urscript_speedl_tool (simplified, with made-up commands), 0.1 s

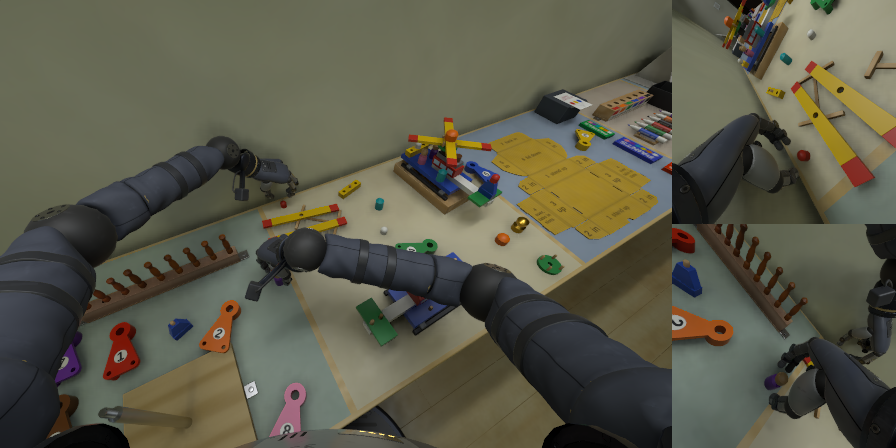R -137 579 309, 1 100 0, -74 0 67, 41, tips 15 19 124, 24 75 126, 6 75 125, -10 40 66, -21 39 60. L -163 571 567, -8 97 24, -95 0 -30, 36, tips 15 -22 125, 24 -72 125, 6 -72 126, -10 -40 67, -22 -39 59. Base. Head 0 52. Camera 622, 0 78 62, 100 0 0

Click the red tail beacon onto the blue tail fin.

right: speedl(in_tool([0.005, -0.003, 0.052, 0.00, 0.00, 0.00]), a=5)
right: rq_move(145)
right: set_thumb([0.000, 0.000, 0.000])
right: set_index([0.000, 0.000, 0.000])
right: set_middle([0.000, 0.000, 0.000])
right: set_ring([0.000, 0.000, 0.000])
right: set_little([0.000, 0.000, 0.000])
left: speedl(in_tool([0.000, 0.000, 0.000, 0.00, 0.00, 0.00]), a=5)
left: rq_move(161)
left: set_thumb([0.000, 0.000, 0.000])
left: set_index([0.000, 0.000, 0.000])
left: set_middle([0.000, 0.000, 0.000])
left: set_ring([0.000, 0.000, 0.000])
left: set_little([0.000, 0.000, 0.000])
set_base([0.000, 0.000, 0.00])
set_head([0.00, 0.00])
